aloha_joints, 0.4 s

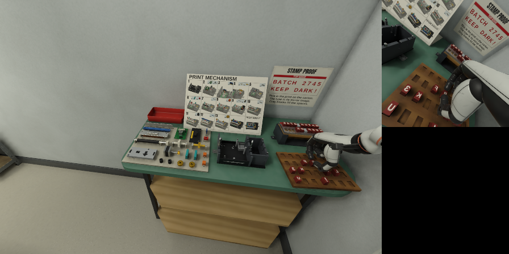R joints 32 4 107 21 54 -78, 577 -197 25, 0 0 -100, 98 21 0, 4, tips 24 49 155, 25 85 157, 9 61 105, -14 57 94, -31 56 85. Torso joints 304. Base. Camera 24 180 535, 77 22 -60, 28 -96 0
[0.561, 0.067, 1.864, 0.362, 0.950, -1.362, 0.03, 0.024, 0.049, 0.155, 0.025, 0.085, 0.157, 0.009, 0.061, 0.105, -0.014, 0.057, 0.094, -0.031, 0.056, 0.085, 0.304, 0.000, 0.000, 0.000]

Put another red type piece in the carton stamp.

[0.558, 0.060, 1.842, 0.337, 0.976, -1.343, 0.00, 0.025, 0.052, 0.152, 0.026, 0.081, 0.154, 0.009, 0.062, 0.097, -0.014, 0.057, 0.087, -0.029, 0.057, 0.078, 0.304, 0.000, 0.000, 0.000]
